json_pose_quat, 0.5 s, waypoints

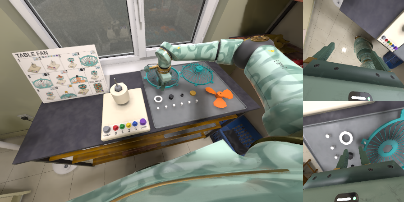R 532 -214 104, 0 1 -100, 100 -2 0, 32. L 305 417 386, 0 -1 -100, 28 -96 0, 110. Base. Head -18 55. Camera 145 -23 557, 55 -18 -82, -32 -95 0
{"right": {"position": [0.532, -0.214, 0.104], "rotation": [0.003, -0.713, -0.701, -0.005], "gripper": 0.032}, "left": {"position": [0.305, 0.417, 0.386], "rotation": [0.003, 0.990, 0.143, -0.002], "gripper": 0.110}, "base": [0.000, 0.000, 0.000], "head": [-0.320, 0.956]}

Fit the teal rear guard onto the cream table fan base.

{"right": {"position": [0.561, -0.290, 0.100], "rotation": [-0.003, -0.705, -0.710, -0.002]}, "left": {"position": [0.305, 0.417, 0.387], "rotation": [0.004, 0.990, 0.143, -0.003]}, "base": [0.000, 0.001, 0.000], "head": [-0.313, 0.956]}
